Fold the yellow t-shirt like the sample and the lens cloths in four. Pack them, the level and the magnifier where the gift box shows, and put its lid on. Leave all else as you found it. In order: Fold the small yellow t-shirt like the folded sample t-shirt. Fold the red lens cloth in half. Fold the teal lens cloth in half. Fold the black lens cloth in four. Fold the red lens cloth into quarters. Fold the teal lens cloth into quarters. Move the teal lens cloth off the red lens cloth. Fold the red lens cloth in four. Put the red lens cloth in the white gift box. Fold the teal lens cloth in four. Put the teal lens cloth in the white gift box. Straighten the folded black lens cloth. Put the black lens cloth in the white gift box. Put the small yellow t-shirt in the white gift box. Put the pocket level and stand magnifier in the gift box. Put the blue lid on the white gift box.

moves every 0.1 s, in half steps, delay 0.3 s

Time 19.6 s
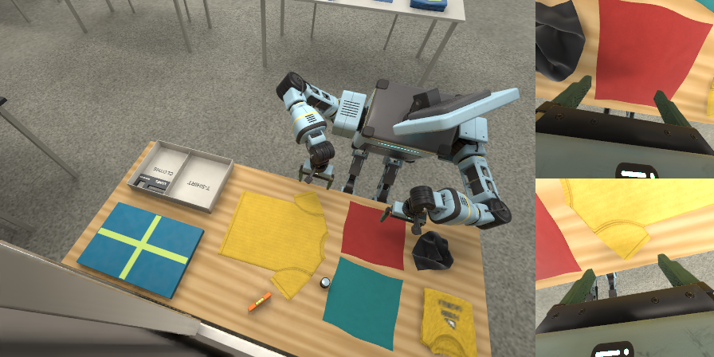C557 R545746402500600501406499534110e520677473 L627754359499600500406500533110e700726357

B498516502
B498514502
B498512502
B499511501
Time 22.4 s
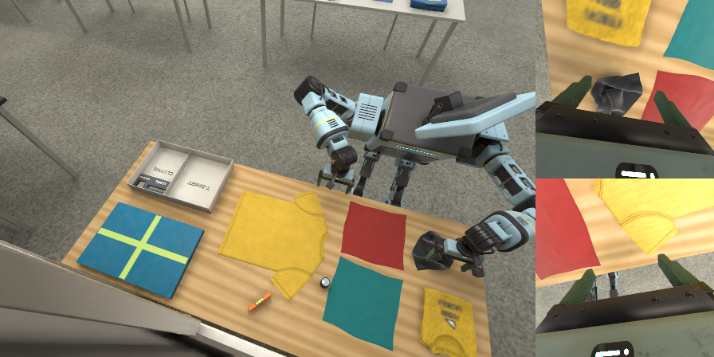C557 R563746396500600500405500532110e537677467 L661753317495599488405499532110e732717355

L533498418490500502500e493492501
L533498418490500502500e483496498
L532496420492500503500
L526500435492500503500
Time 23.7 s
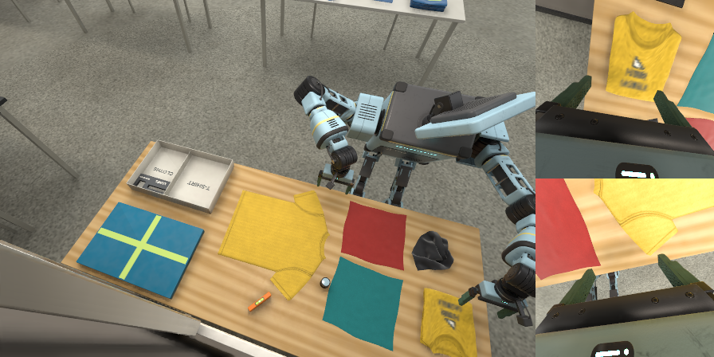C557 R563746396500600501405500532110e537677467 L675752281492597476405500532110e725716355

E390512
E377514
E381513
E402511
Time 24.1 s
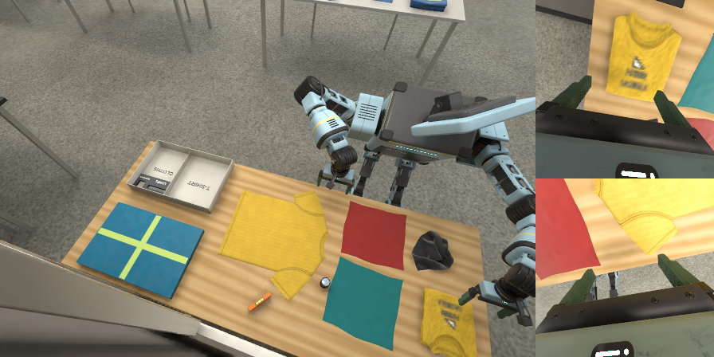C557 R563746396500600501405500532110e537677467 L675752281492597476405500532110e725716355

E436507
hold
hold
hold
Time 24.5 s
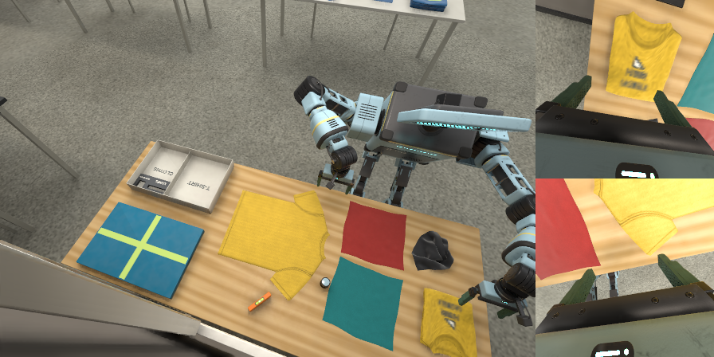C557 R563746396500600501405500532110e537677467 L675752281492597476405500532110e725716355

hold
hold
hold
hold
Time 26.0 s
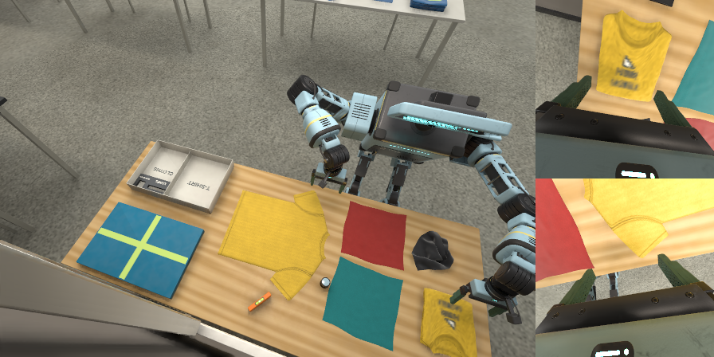C557 R556746398500600501405499532110e530677468 L667752283492597476405500532110e718716356

B504473501
B504471500
B504469500
B504468500
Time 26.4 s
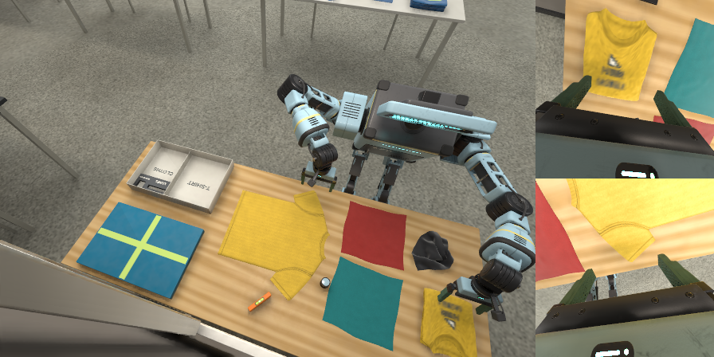C557 R545746399500600501405499532110e520677470 L657752285492597476405500532110e709716358

B505467500
B505465500
B505464500
B506463500
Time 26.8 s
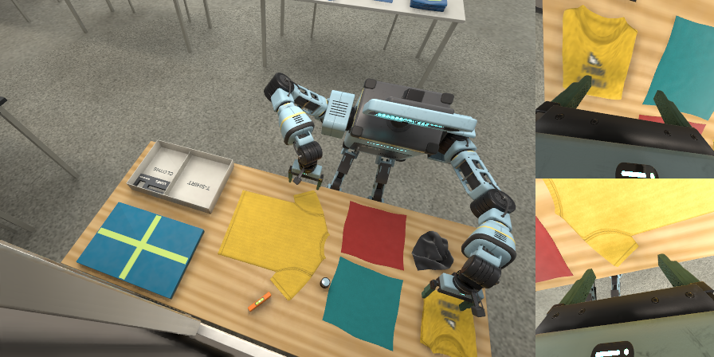C557 R531746402500600500405500532110e507677472 L644752287492597476405500532110e695716360

B506462501
B506462501
B506461500
B505461500
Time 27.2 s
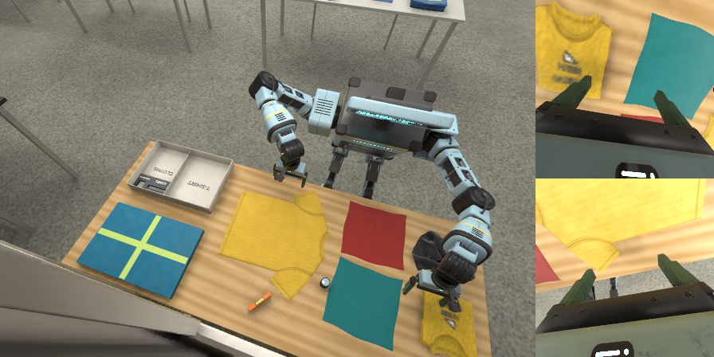C557 R513746405500600500405500532110e487677476 L626752290492597476405500532110e676716364

B505460500
B506460500
B506461500
B506461501
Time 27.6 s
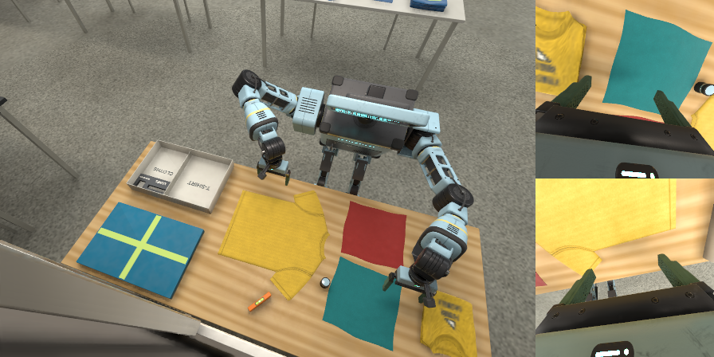C557 R498746408500600501405500532110e474677478 L611752293492597476405500531110e663716366

B506462501
B505462500
B505463500
B505464500
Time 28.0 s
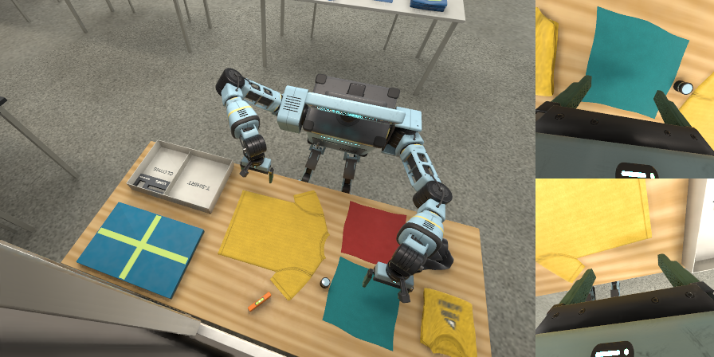C557 R481746411500600500405500532110e457677481 L594752296492597476405500531110e646716369

B505466500
B505467500
B505468501
B505469501
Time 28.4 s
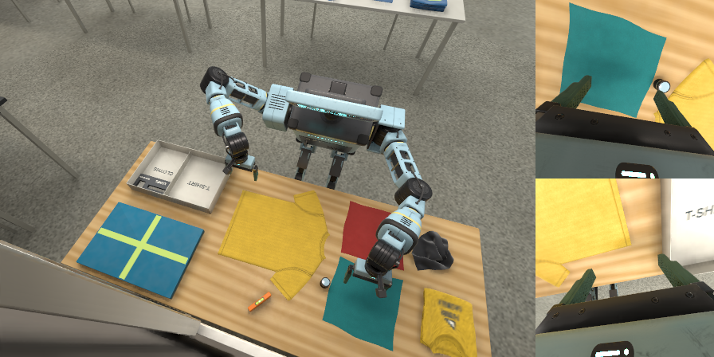C557 R465746414500600500405500532110e440677484 L577752299492597476405500531110e629716372

B504472500
B504474500
B503475500
B503477500
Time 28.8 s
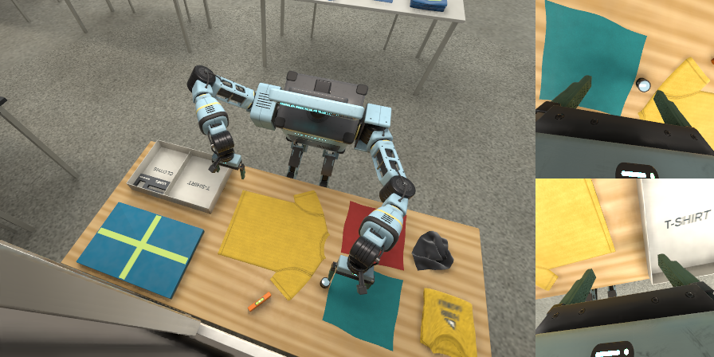C557 R451746416500600500405500532110e426677486 L564752301492597476405500531110e615716375

B503480500
B503482500
B502484500
B502487500
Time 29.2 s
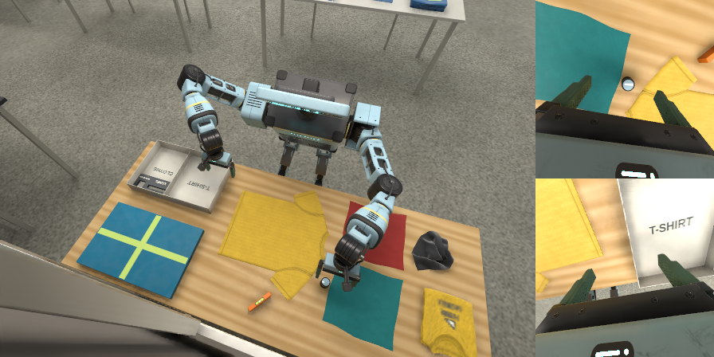C557 R441746418500600500405500532110e415677488 L553752303492597476405500531110e604716377

B502490500
B501492500
B501494500
hold
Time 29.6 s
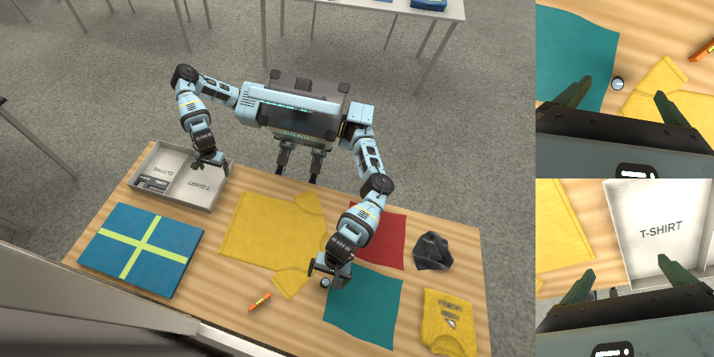C557 R434746419500600500405500532110e408677489 L547751304492597476405500531110e597716378

hold
hold
hold
hold
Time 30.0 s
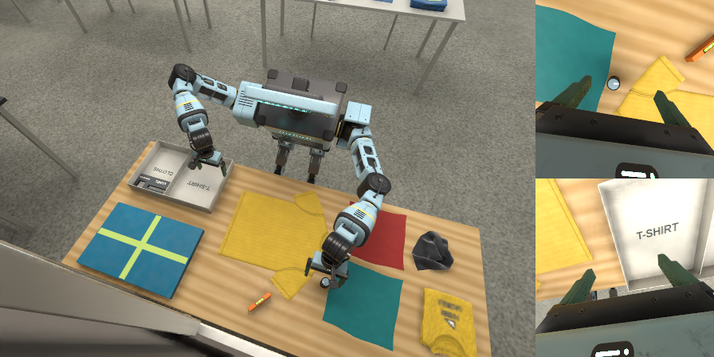C557 R432746419500600500405500532110e406677489 L545752305492597476405500531110e595716378

hold
hold
R498498501
R492498502
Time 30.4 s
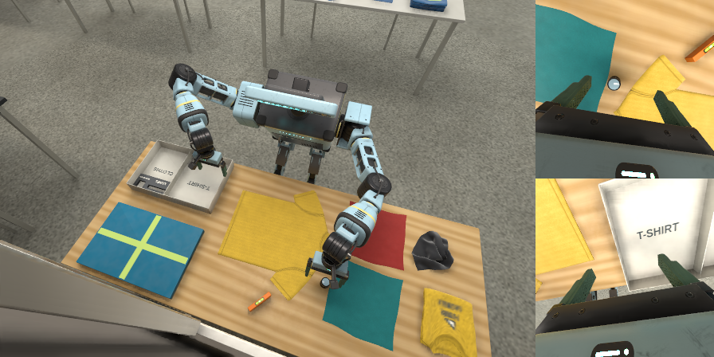C557 R432746419500600500405500532110e406677489 L545752305492597476405500531110e595716378

R487496506497502499500
R483496507e496502520
R478494509497504499500e497500524
R474492510496504499500e494504527
R471492514496504499500e491508532
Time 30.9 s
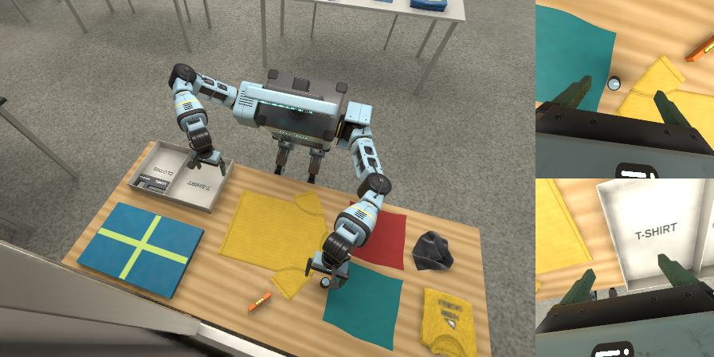C557 R431746419500600500405500532110e405678491 L545752304492597476405500531110e595716378

R470494518495504497500e491512537
R466494519495504497500e489514539
R464496520494504496500e490516541
R465498522494504494500e489522543
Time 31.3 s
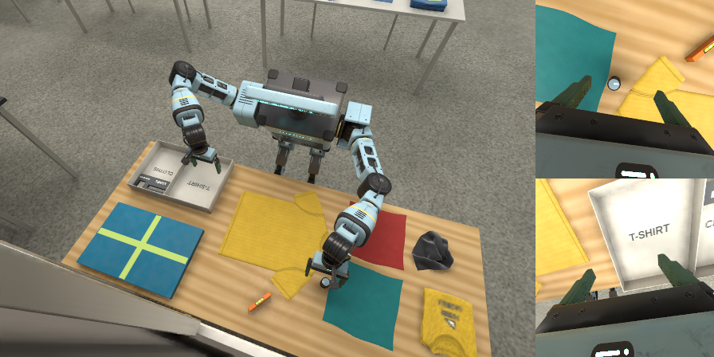C557 R426744422501600497406502535110e404679497 L545752305492597476405500531110e595716378

R467500523492504494500e487528546
R467502523492502494500e487532546
R470506524493500492500e489536543
R476508522493500490500e488540542
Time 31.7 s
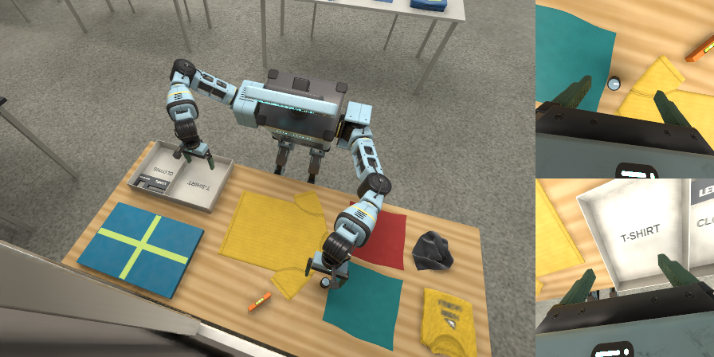C557 R417743427505599491408508537110e400684509 L545752305492597476405500531110e595716378

R479512519491498490500e487546538
R485516518491496490500e488550533
R492522513492494488500e488554527
R498524507491490486500e486560523
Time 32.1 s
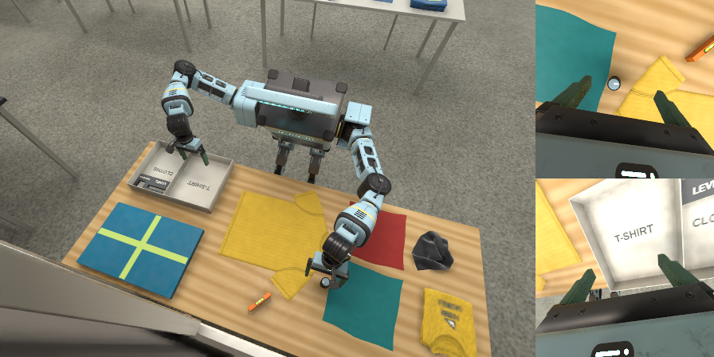C557 R412745432512598485409517537110e398694518 L545752305492597476405500531110e595716378

R503524503489488487500e487562512
R512524498490486488500e487564506
R518524492490482488500e488562495
R527524485490478488500e488564487
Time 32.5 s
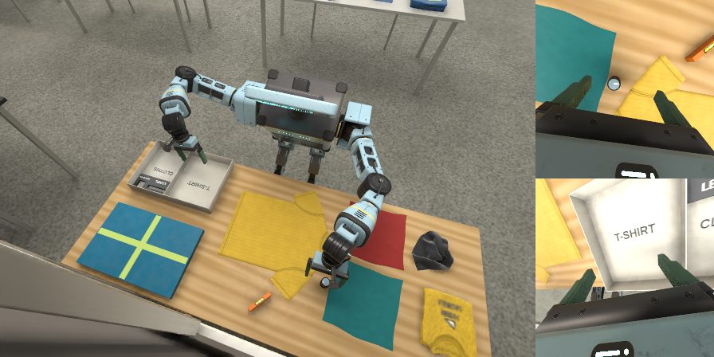C557 R410750434523595479409529529110e395707523 L545752305492597476405500531110e595716378

R534524481490476488500e488562475
R539520479491474490500e488560470
R545516475491472492500e489554459
R549510470490470495500e492544450
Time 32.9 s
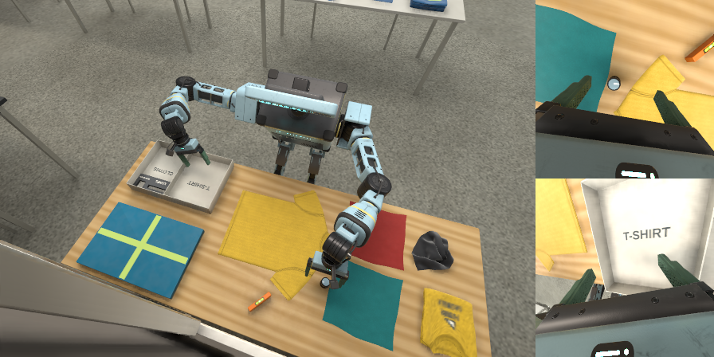C557 R415755432535591475409539513110e392721521 L545752305492597476405500531110e595716378

R555508468491466497500e494538441
R557506469491464499500e496532440
R559500469490464501500e498524440
R559496469490464503500e501516430
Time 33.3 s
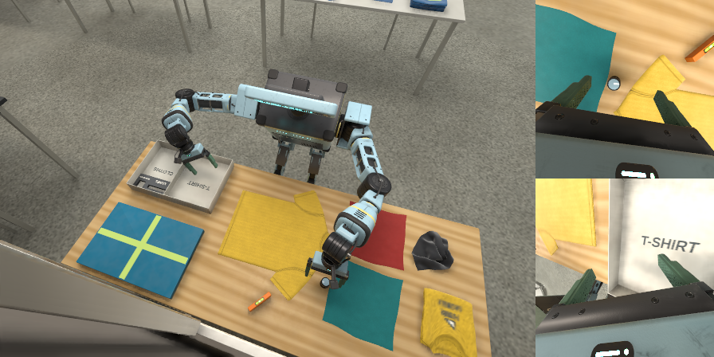C557 R424758427544587477410543493110e391729514 L545752305492597476405500531110e595716378

R560494472491462505500e503506430
R559492475492462507500e504498434
R557490475492464509500e507490431
R552488479492464513500e510482432
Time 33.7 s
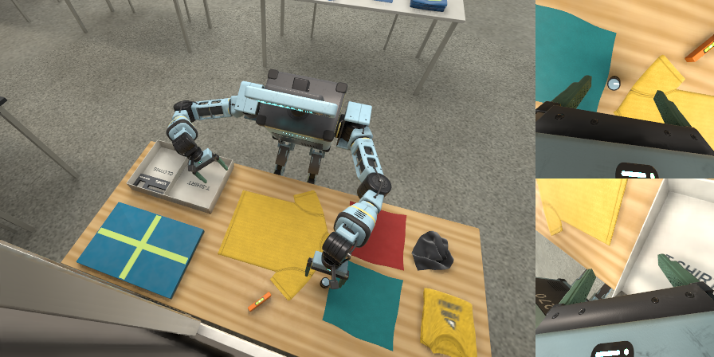C557 R437758420548586484416541465110e390735499 L545751305492597476405500531110e595716378

R549488482492466515500e511476436
R548488485492466515500e514470439
R543488489495468516500e515466443
R537488490495470518500e518462446
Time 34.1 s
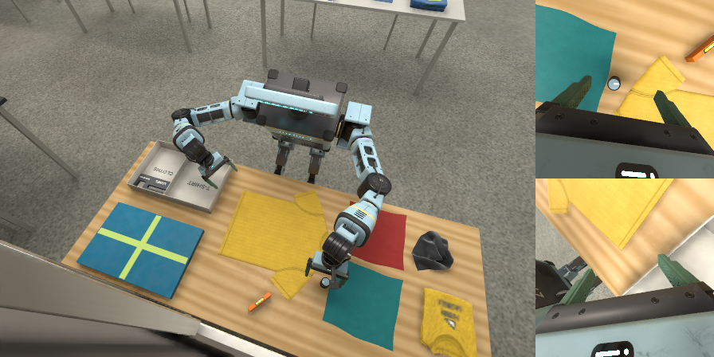C557 R449756415545589493427532440110e392733484 L545752305492597476405500531110e595716378

R531490492495472518500e517462455
R527488493495474518500e518460458
R523490495496476520500e521460460
R519490494496480520500e519460467
